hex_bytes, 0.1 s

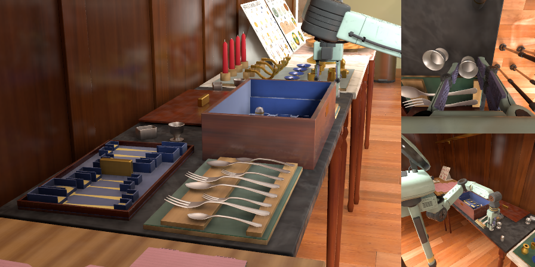R 378 368 1715, 0 100 0, 95 0 -32, 38. Base. Camera 1197, -1 28 96, 100 2 0

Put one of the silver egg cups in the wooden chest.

8018007A7800800800B8F800800800
